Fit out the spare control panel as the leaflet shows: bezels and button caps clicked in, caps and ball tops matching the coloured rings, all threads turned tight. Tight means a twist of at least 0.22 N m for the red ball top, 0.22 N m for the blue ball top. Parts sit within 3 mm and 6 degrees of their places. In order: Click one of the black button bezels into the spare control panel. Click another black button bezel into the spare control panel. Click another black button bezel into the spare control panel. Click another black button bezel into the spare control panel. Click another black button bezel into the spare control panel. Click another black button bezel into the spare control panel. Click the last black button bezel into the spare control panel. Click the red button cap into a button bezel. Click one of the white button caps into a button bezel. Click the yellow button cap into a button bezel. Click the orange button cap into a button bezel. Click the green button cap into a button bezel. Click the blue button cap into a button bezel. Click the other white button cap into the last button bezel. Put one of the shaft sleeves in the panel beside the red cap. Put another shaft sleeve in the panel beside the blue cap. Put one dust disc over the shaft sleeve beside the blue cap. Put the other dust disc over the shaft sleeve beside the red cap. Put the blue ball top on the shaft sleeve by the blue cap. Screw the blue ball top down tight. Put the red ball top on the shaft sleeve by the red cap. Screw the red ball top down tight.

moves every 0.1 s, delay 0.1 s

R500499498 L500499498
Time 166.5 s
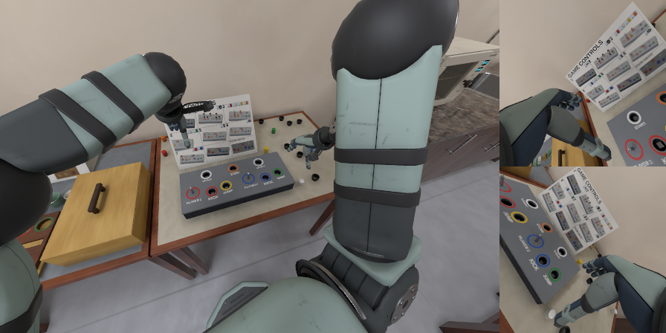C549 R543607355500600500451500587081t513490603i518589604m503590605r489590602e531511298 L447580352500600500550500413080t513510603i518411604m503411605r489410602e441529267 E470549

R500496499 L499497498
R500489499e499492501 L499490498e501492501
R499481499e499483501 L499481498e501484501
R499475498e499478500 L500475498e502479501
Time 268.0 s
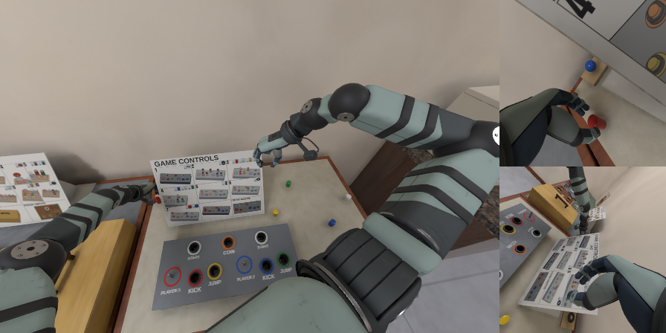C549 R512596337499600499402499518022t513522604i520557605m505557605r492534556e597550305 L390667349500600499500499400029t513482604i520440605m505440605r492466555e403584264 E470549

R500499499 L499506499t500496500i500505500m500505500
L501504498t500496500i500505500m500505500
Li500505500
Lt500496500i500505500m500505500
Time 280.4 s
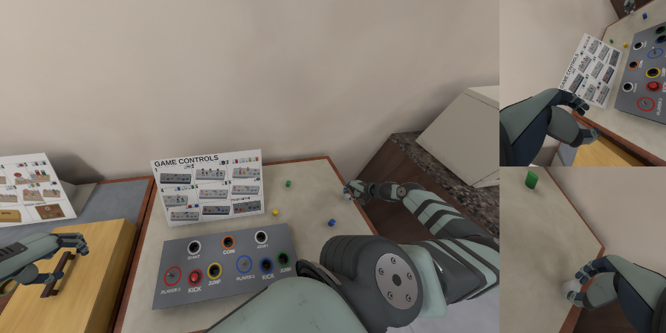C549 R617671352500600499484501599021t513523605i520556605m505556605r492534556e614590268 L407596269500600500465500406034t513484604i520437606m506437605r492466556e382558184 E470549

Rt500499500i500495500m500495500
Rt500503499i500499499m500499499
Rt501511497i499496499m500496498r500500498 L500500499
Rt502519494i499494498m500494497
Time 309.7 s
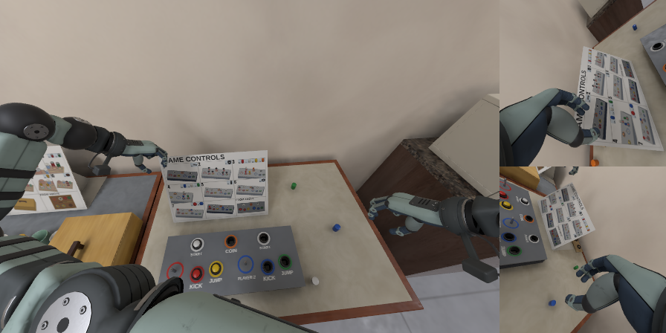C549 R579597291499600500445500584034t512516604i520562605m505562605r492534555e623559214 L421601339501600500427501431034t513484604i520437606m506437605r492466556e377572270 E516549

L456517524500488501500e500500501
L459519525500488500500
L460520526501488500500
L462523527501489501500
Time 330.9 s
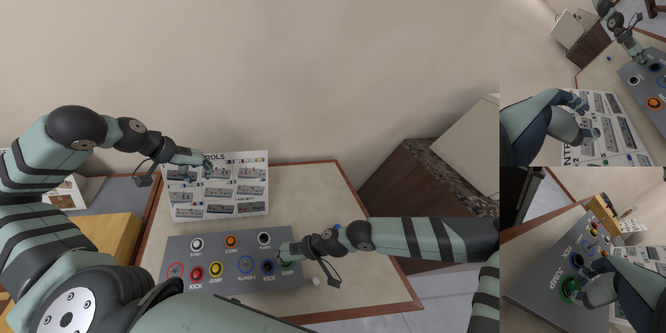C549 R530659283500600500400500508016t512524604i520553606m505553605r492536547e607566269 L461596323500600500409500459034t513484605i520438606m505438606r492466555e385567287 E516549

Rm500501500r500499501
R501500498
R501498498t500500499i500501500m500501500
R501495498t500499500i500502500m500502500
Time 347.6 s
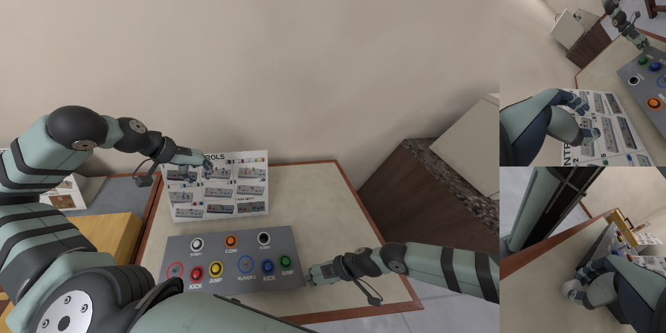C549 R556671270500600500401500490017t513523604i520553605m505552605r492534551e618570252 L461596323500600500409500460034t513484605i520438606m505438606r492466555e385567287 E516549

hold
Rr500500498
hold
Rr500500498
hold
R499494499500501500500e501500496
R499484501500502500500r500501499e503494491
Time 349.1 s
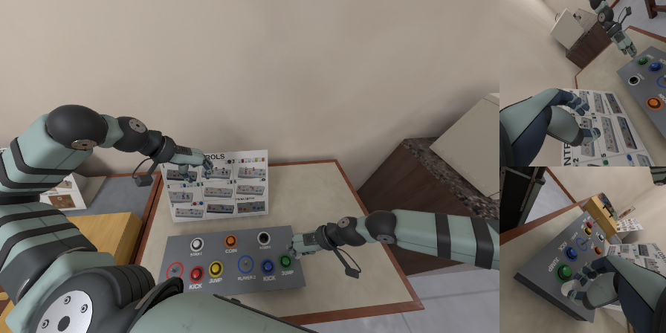C549 R534649290501600499401501510017t513523604i520553605m506552605r492536547e609558265 L461596323500600500409500460034t513484605i520438606m505438606r492466555e385566287 E516549

R455498526501509501500t501515496m499492497r500501500e469505536
R456502524501508500500t501517495i498492497m499491496e467506534
R463505519500507500500t501519494i498491497
R473508513500505500500
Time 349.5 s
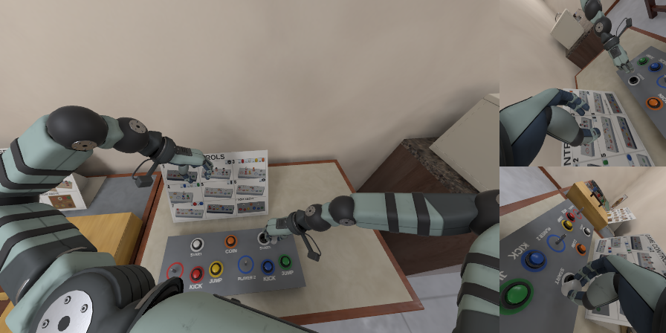C549 R518650300500600499402500521016t513523604i520552605m505552605r492536547e598560276 L461596323500600500409500459034t513484605i520438606m505438606r492466555e385566287 E516549

R485508507501503501500
R494504502
hold
hold
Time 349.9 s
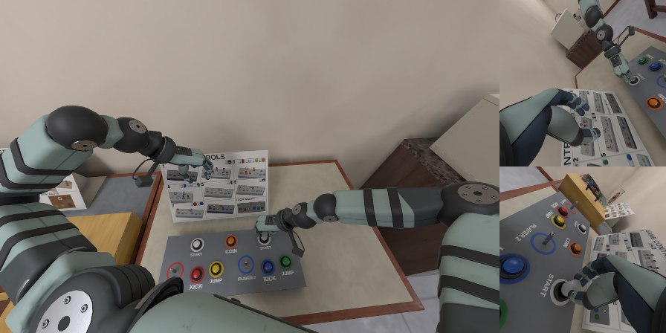C549 R512652303500600500403500524016t513524604i520552605m505552605r492537547e592563282 L462596323500600500409500459034t513484605i520438606m505438606r492466555e385566287 E516549

R501499499
hold
hold
R502499499
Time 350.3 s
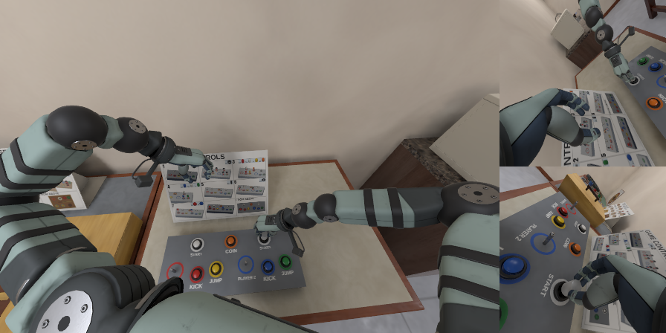C549 R512652303499600500403500524016t513524604i520552605m505552605r492537547e592563282 L461596323500600500409500460034t513484605i520438606m505438606r492466555e385566287 E516549

hold
hold
R501499499
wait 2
R500501499
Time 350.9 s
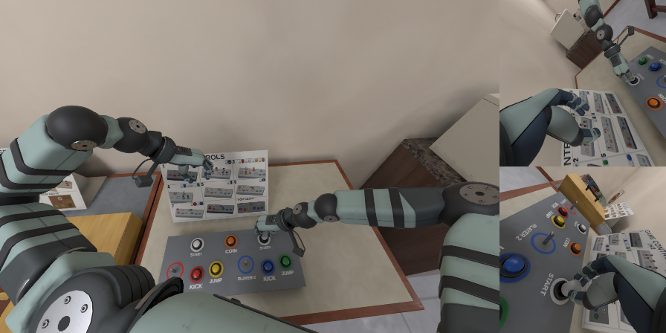C549 R513652303499600500403500524016t513524604i520552605m505552605r492537547e592563281 L461596323500600500409500460034t513484605i520438606m505438606r492466555e385566287 E516549

R500502499
R500504499
R500505499
R501506499
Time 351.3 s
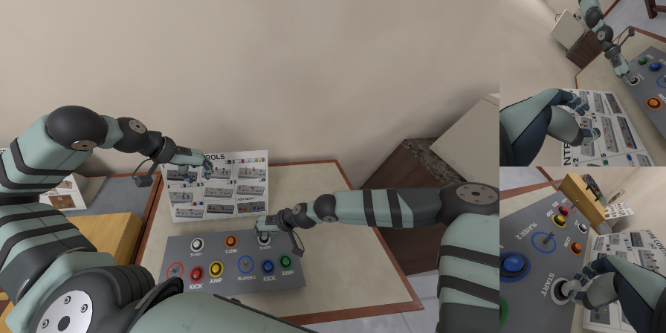C549 R512654303499600500403500524016t513524604i520552605m505552605r492537547e591564282 L461596323500600500409500459034t513484605i520438606m505438606r492466555e385566287 E516549

R501506499
R501505498
R500505498
R500505499
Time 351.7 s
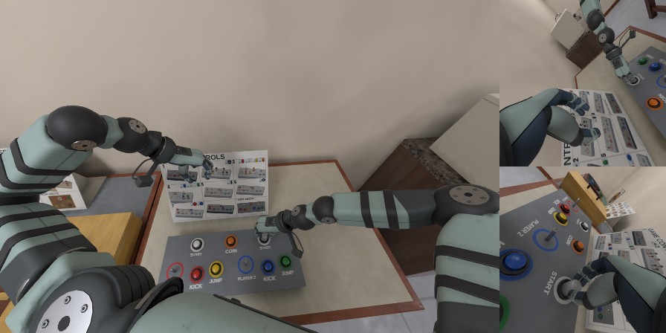C549 R512656303500600500403500524016t513524604i520552605m505552605r492537547e591566282 L461596323500600500409500459034t513484605i520438606m505438606r492466555e385566287 E516549

R501505499
R501505499
R501505499
hold
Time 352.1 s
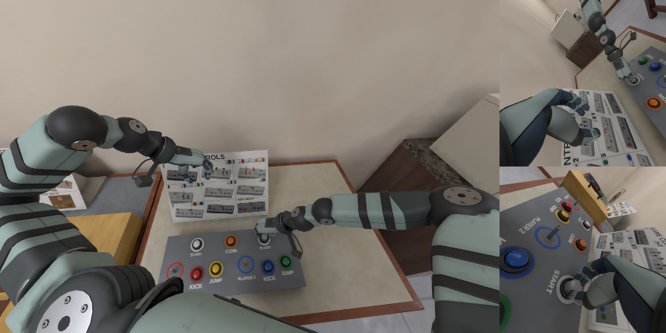C549 R513659303500600500403500524016t513524604i520552605m505552605r492537547e591568283 L461596323500600500409500459034t513484605i520438606m505438606r492466555e385566287 E516549

hold
Rt500517494
R500500499t500509498i499496499m500496498
R501501499t501500500i500501500m500499500
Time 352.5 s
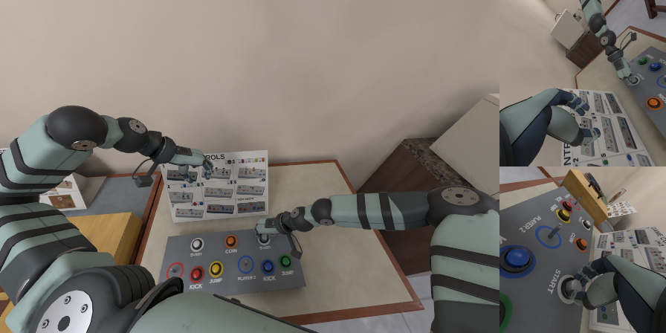C549 R512659303500600500403500524017t512523604i520553605m505552605r492537547e591568283 L461596323500600500409500460034t513484605i520438606m505438606r492466555e385566287 E516549

Rt500499500m500501500
R501499498i500501500
R501497498t500499500m500501500
R501495498i500502500m500502500
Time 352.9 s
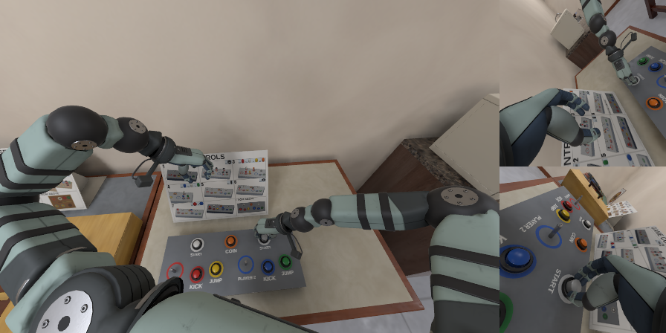C549 R513659303500600500403500524020t513521605i520554605m505554606r492537547e591568283 L461596323500600500409500459034t513484605i520438606m505438606r492466555e385566287 E516549

R501492499t500495500i500506500m500506500r500500501
R502491498t500494500i500508500m500509500r500499504
R511494496t500496500i500506500m500507500r500497505
R518499494r500498506
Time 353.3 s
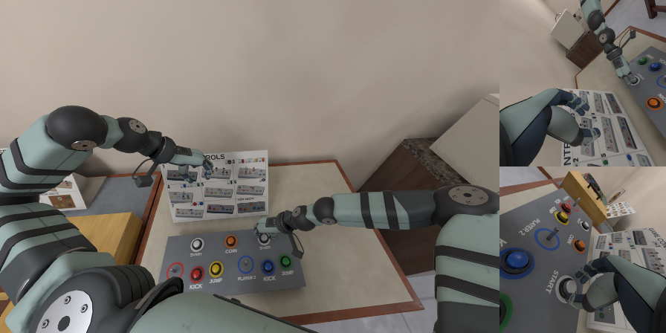C549 R515656302500600500403500524033t513516605i520561605m505562606r492535550e593565281 L462596323500600500409500460034t513484605i520438606m505438606r492466555e385566287 E516549

R515504496
R507509497r500500503
R502510498
R501509499500500499500
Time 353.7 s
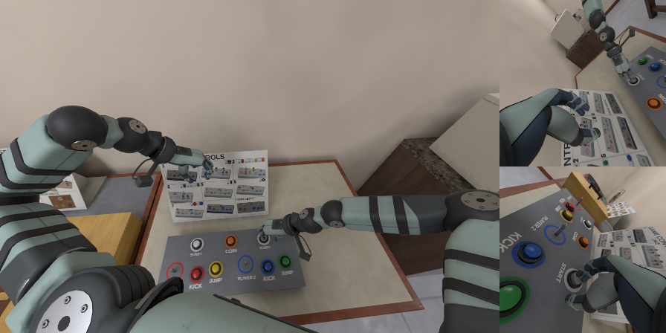C549 R518658302499600500403499524033t513516605i520561605m505562605r492534555e595567280 L461596323500600500409500460034t513484605i520438606m505438606r492466555e385567287 E516549

Rm501501500r500500501
hold
Ri500503501
hold
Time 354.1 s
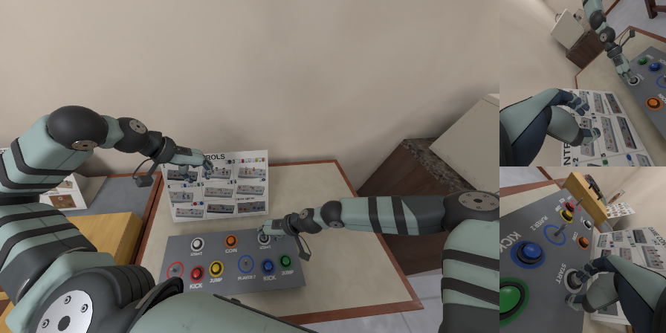C549 R518658302498600500403498524032t513516605i520560605m505561604r492534556e595567280 L461596324500600500409500459034t513484605i520438606m505438606r492466555e385567287 E516549

Rm500502501
Ri500504501m500503501
R503506498 L500500499500499500500
R503500499m500503502 L495502499498498498500
R503494500499502498500i500504501e500497499 L488504499494496496500
R504490506495508498500 L481507498491494494500
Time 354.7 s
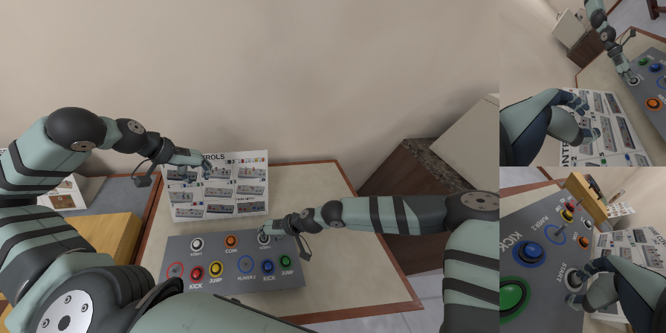C549 R518657302500600499403500525035t513516605i520564606m506564606r492534556e595566279 L459597323503600496410501457034t513484605i520438606m505438606r492466555e383568284 E516549

R506489513492513498500i500499500m500499500 L475510498490492493500
R508492518490516499500m500498499 L472513498489490492500
R509494519490517499500i500498500 L471516499488489492500
R511496520490517500500 L470518500488489493500
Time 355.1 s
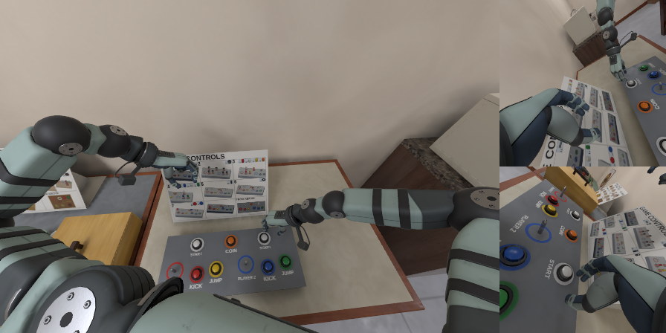C549 R522654309500599486411506545034t513516605i520563606m505563606r492534556e595563280 L448602323516597481417503445034t513484605i520438606m505438606r492466555e379571272 E516549

R511497520490517501500 L470519501488489493500
R511498520490517501500 L469520502488488493500
R509498520490516501500 L468522502489487493500
R509499520490516502500 L467523502490487494500
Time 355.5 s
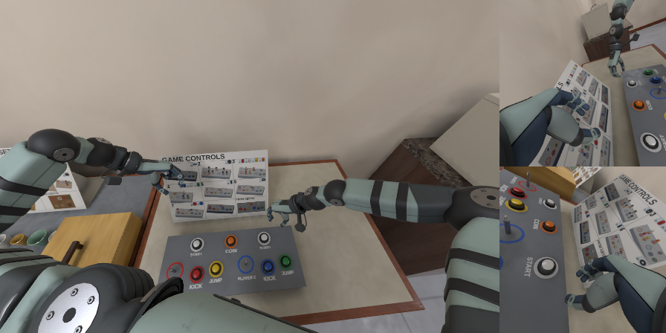C549 R526653317493596472424513564034t513516605i520562606m505562606r492534556e594563280 L435611323531590468428500431034t513484605i520438606m505438606r492466555e376573263 E516549

R509499520491517503500 L467525502489487494500
R510499520491517503500 L469526503489486494500
R510500520491516504500e500512502 L470527504489485495500e499498496
R509500520491516505500 L470528505490484495500e500496497
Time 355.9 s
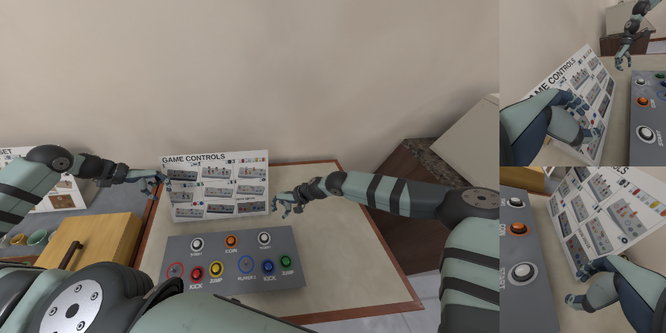C549 R529652326480590462441520578034t513516605i520562606m505562606r492534556e594567281 L422622325546581462443494418034t513484605i520438606m505438606r492466555e376573259 E516549

R509500519491517505500 L471529505490484496500e500499501
R507500520492517505500 L473530505490483496500
R506500520492516505500 L476529506491483497500
R505502520492516506500 L479531506491483498500
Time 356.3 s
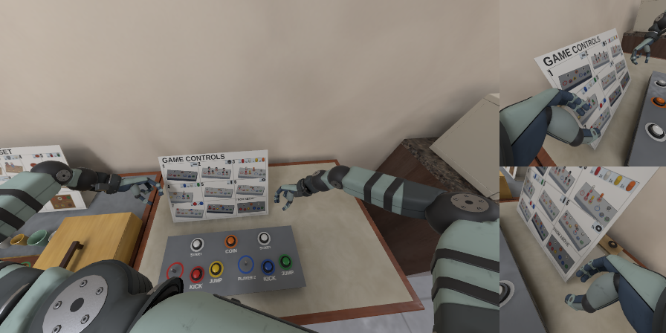C549 R532653334464583458460527587034t513516605i520562606m505562606r492534556e593572282 L411634328560572464464483408034t513484605i520438606m505438606r492466555e376573259 E516549

R504502520493517507500 L483531507491483498500
R501503519493517507500 L488530507492482499500
R498505518494516507500 L492529507492482500500
R493506514494516508500 L498527506492482501500
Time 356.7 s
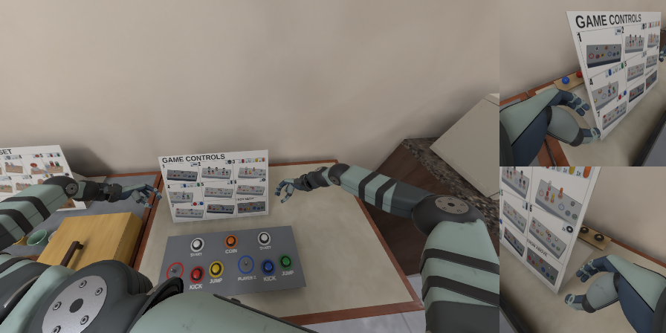C549 R531654343446574460478533592034t513516605i520562606m505562606r492534556e591577283 L405648332570566471487471405034t513484605i520438606m505438606r492466555e376576261 E516549

R491508510495515508500 L502524506493483501500
R492508506496512506500 L506518504495487501500
R496508501498509504500 L507512503497491501500
R498504499499505502500 L505506501499495501500
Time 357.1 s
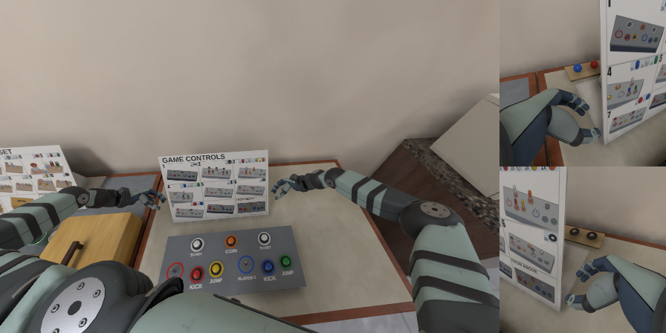C549 R528657347434567466491538592034t513516605i520562606m505562606r492534556e590582283 L407656334574564478505463407034t513484605i520438606m505438606r492466555e376577262 E516549

hold
R500499499
hold
hold
hold
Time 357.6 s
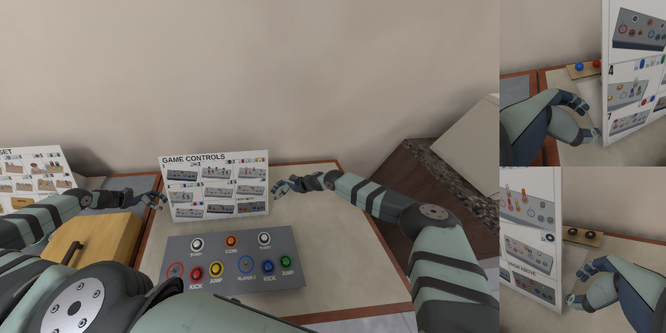C549 R528658347432566468493538592034t513516605i520562606m505562606r492534556e591584283 L407657335574565480508463407034t513484605i520438606m505438606r492466555e376577262 E516549

hold
R500499498
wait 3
R492503496 L509502498
R484506493 L518505497
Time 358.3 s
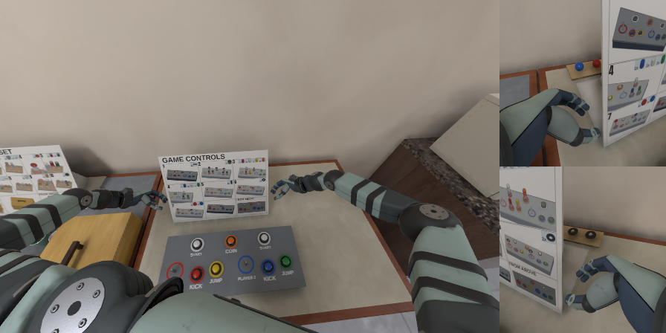C549 R526658346432566468493538592034t513516605i520562606m505562606r492534556e590584283 L409657335574565480508463407034t513484605i520438606m505438606r492466555e376577262 E516549

R479507490 L524507496
R479507490 L524507495
R483506490 L518505493
R491503490 L512503492
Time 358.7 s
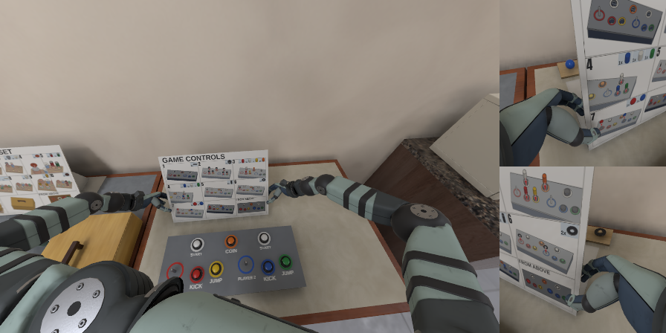C549 R518661343432566467493538592034t513516605i520562606m505562606r492534556e588586283 L417660333574565480508463407034t513484605i520438606m505438606r492466555e376577263 E516549

R497501489 L506501490
R500500489 L503499490
R501499493 L501499493
hold
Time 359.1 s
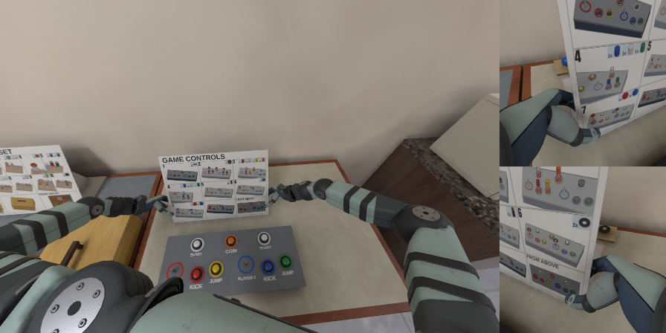C549 R517662339432566468493538592034t513516605i520562606m505562606r492534556e590587283 L419661330574565480508463407034t513484605i520438606m505438606r492466555e376577260 E516549

hold
hold
hold
R501499498
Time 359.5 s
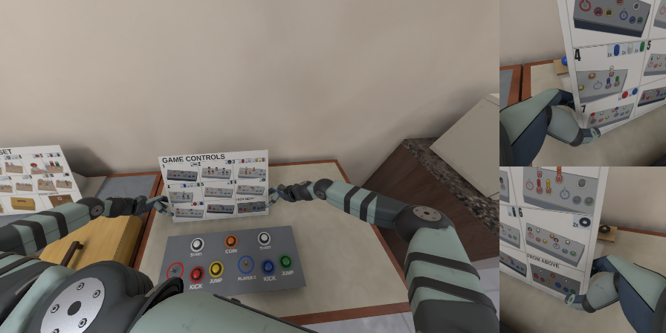C549 R517662339432566468493538592034t513516605i520562606m505562606r492534556e590587283 L419661330574565480508463407034t513484605i520438606m505438606r492466555e376577260 E516549

L501498498
hold
L500498499
hold
hold
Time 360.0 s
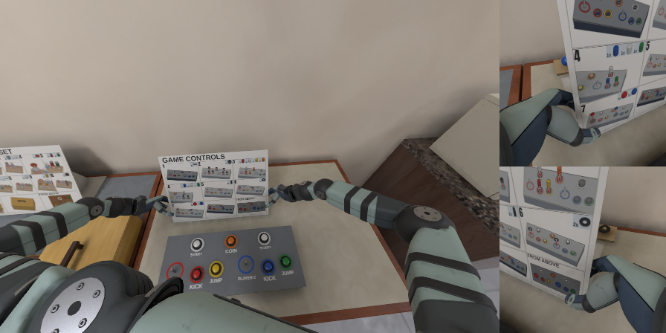C549 R517662339432566468493538592034t513516605i520562606m505562606r492534556e590587283 L419660330574565480508463407034t513484605i520438606m505438606r492466555e376577260 E516549

hold
R501499497 L501499498
R501499495 L501499496
R501499494 L501499494
R501500493e503504497 L501499493
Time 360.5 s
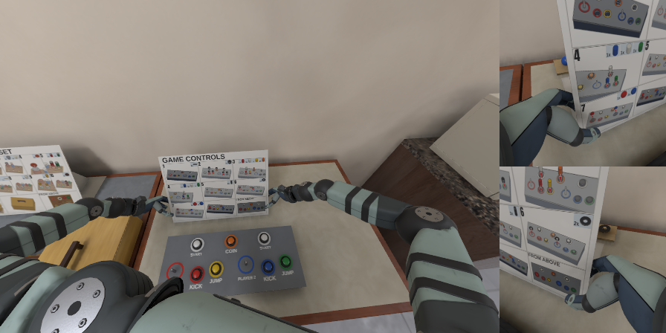C549 R517662338432566468493538592034t513516605i520562606m505562606r492534556e590586282 L419660329574565480508463407034t513484605i520438606m505438606r492466555e376577260 E516549

R501500493 L501499493
R501499492 L501499493
R501499492i500499499 L501499494499500500500
R501499493 L501499494
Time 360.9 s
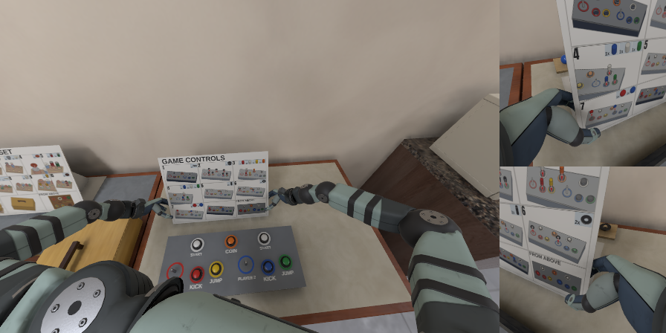C549 R517662335432566468493538592034t513516605i520563606m505562606r492534556e593587281 L419661326574565480508463408034t513484605i520437606m505438606r492466555e376577257 E516549

R501499493 L502499494i500501499
R501499493 L501499494
R501499493i500498500 L501499493
R501499493 L501499493i500501500
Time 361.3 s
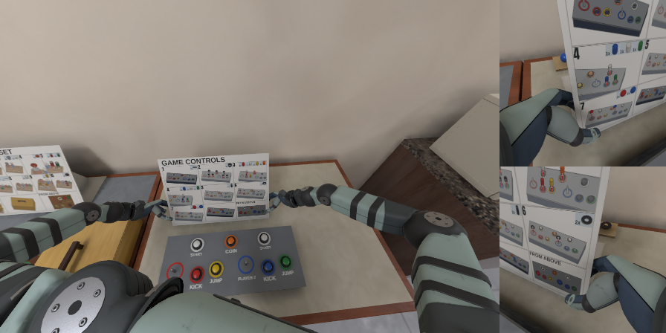C549 R517662333432566468493538592034t513516605i520563605m505562606r492534556e594587279 L420661324574564480508462408034t513484605i520437605m505438606r492466555e375577256 E516549

R502499493 L501499494
R501499492 L501499494
R501500493 L501499494i499502500
R501500493 L501499493
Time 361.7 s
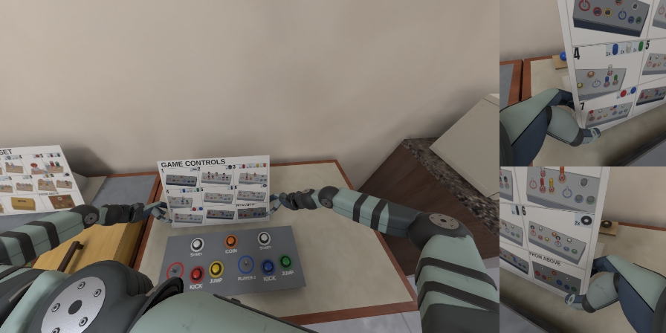C549 R517662331432566468493538592034t513516605i520562605m505562606r492534556e596587278 L420661322574564480508462408034t513484605i520438605m505438606r492466555e375577254 E516549

R502499493 L501499493
R502499493 L501499494i500501500
R501499493 L501499494
hold
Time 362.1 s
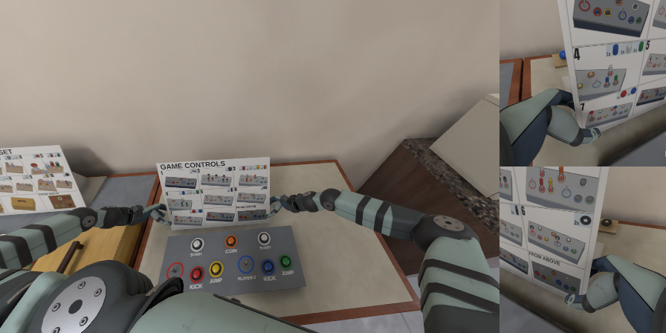C549 R518662328432566468493538592034t513516605i520562605m505562606r492534556e597587277 L420661320574564480508462408033t513484605i519438605m505438606r492466555e375577252 E516549

hold
hold
R506499503i500500501 L495498503
R513496508 L487496506i501500500
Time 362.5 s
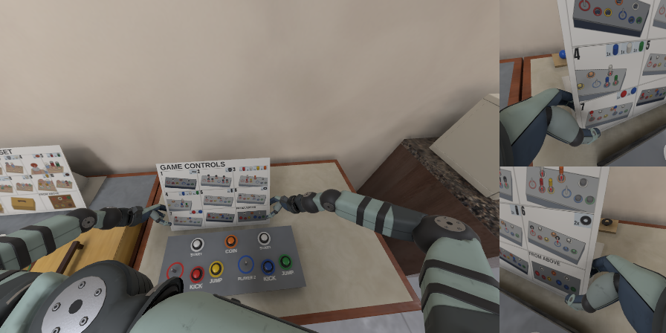C549 R518662328432566468493538592033t513516605i520561605m505562606r492534556e597587277 L420661320574564480508462408033t513484605i520439605m505438606r492466555e375577252 E516549

R524490512i500501500 L476489508
R531483512 L470483507500500501500i500499500
R524477507502499497500 L478480503501501504500
R512472501504497494500 L492479500502503507500
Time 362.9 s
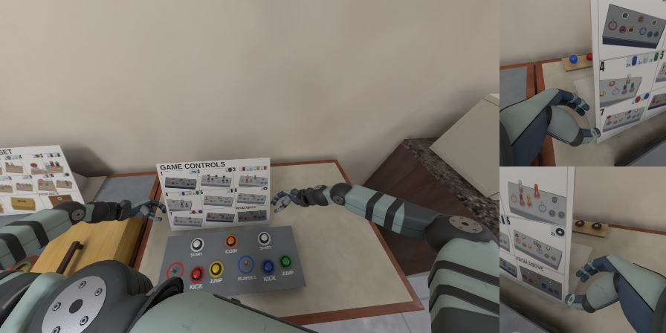C549 R529656333433567468494538592034t513516605i520562605m505562606r492534556e601581275 L409655323572566480508463408033t513484605i520438605m505438606r492466555e375575251 E516549

R510463499505496491500e505472497 L499473500504505510500
R515457499506495488500e506467495 L500468502504506513500
R521454499507495487500 L500465503505506514500e500492493
R525456499507495487500 L500465503505506514500e499491495
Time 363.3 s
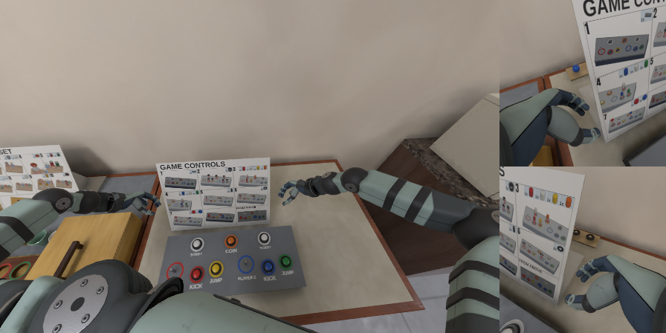C549 R535639333447579470493531595034t513516605i520562605m505562606r492534556e603567273 L408643325558579479507470405034t513484605i520438605m505438606r492466555e375572247 E516549

R527457499507495488500 L501465504505506513500e499491498
R529460499507495488500 L501466504505506513500
R531459499508495488500 L501465504506506514500
R532461499508494488500 L502465504506506514500
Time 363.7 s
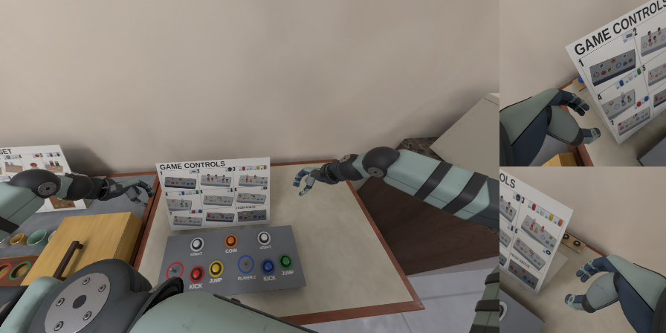C549 R547622334463590477491521597034t513516605i520562605m505562606r492534556e606554266 L407629327539590482504479402034t513484605i520438605m505438606r492466555e375569246 E516549

R534463499509494487500 L502465504507507513500
R535464499509495488500 L503465505507507513500
R536465499509495488500 L503465504507506513500
R537467499509495488500e507487481 L503466504507506512500e500492509
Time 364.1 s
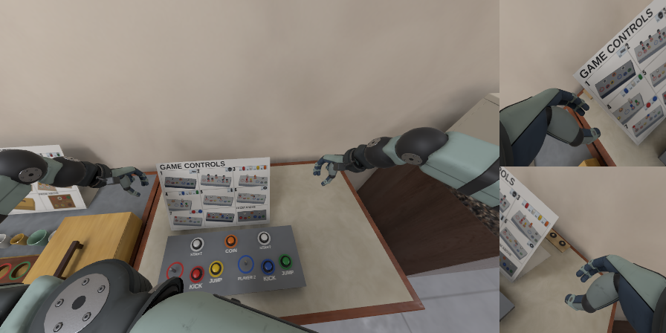C549 R562606334482597487486511598034t513516605i520562605m505562606r492534556e608544258 L407614329520597489498489401034t513484605i520438605m505438606r492466555e375568249 E516549

R537471499509495489500 L504468504507506512500e501488509
R535474499508495490500 L504470503507506511500e501489507
R529483498507496492500 L504476502506504509500e501491505
R522492498505498494500 L503482502504503506500e501492505
